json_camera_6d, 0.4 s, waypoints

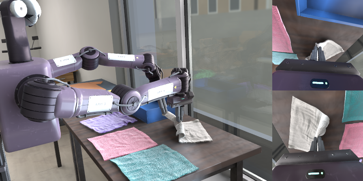R 200 131 1264, 4 95 32, -89 18 -42, 4. L 145 105 1395, 27 96 -8, 85 -20 49, 4. Base. Camera 544, -8 -97 -25
{"right": {"position": [0.200, 0.131, 1.264], "rotation": [0.455, 0.271, -0.848, -0.889, 0.182, -0.419], "gripper": 0.004}, "left": {"position": [0.145, 0.105, 1.395], "rotation": [-0.456, 0.202, 0.867, 0.847, -0.202, 0.492], "gripper": 0.004}, "base": [0.000, 0.000, 0.000]}

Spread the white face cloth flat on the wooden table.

{"right": {"position": [0.197, 0.129, 1.268], "rotation": [0.454, 0.268, -0.850, -0.890, 0.183, -0.418], "gripper": 0.000}, "left": {"position": [0.142, 0.105, 1.400], "rotation": [-0.454, 0.206, 0.867, 0.847, -0.202, 0.492], "gripper": 0.002}, "base": [0.000, 0.000, 0.001]}
